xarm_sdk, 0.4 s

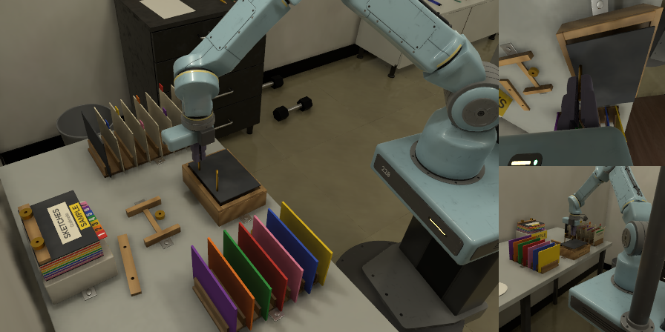R 596 -200 867, 0 1 -100, -98 -20 -1, 4. Base. Camera 806 508 1507, -32 -67 -67, -92 39 5
arm.set_servo_cartesian([595.6, -200.0, 866.6, -179.7, 0.8, -78.6])
arm.set_gripper_position(44)
base.move(0.0, 0.0, 0.0)

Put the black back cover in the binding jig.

arm.set_servo_cartesian([595.8, -202.6, 857.5, -179.9, 2.2, -78.1])
arm.set_gripper_position(0)
base.move(0.1, 0.0, 0.0)
